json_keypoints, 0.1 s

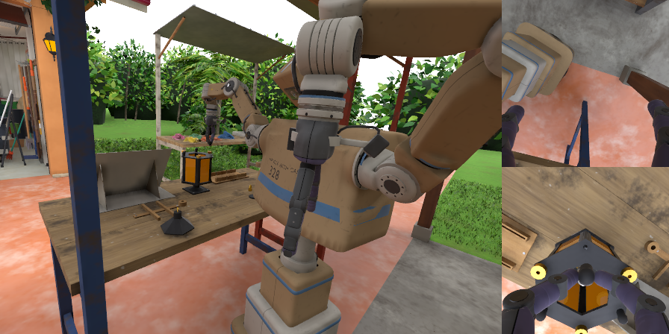R 40 -755 309, 0 0 -100, 71 71 0, 14, tips 0 -15 146, 0 16 146. L 314 283 359, 0 0 -100, 82 57 0, 126, tips 0 75 146, 0 -74 147. Base. Camera 561 513 515, -52 -82 -24, -85 52 9
{"right": {"points": [39.3, -754.4, 429.3, 27.6, -767.2, 309.3, 52.0, -742.8, 309.3], "thumb": [0.0, -14.7, 146.0], "index": [0.0, 16.3, 146.3]}, "left": {"points": [314.2, 283.4, 479.4, 374.3, 325.3, 359.5, 254.6, 241.6, 359.2], "thumb": [0.0, 75.0, 146.2], "index": [0.0, -74.0, 146.6]}, "base": [0.0, 0.0, 0.000]}

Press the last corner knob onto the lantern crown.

{"right": {"points": [42.5, -757.5, 407.5, 35.8, -765.2, 287.5, 50.3, -750.7, 287.5], "thumb": [0.0, -9.6, 144.1], "index": [0.0, 8.0, 143.4]}, "left": {"points": [314.7, 283.6, 479.2, 374.8, 325.5, 359.3, 255.0, 241.7, 359.1], "thumb": [0.0, 75.0, 146.1]}}
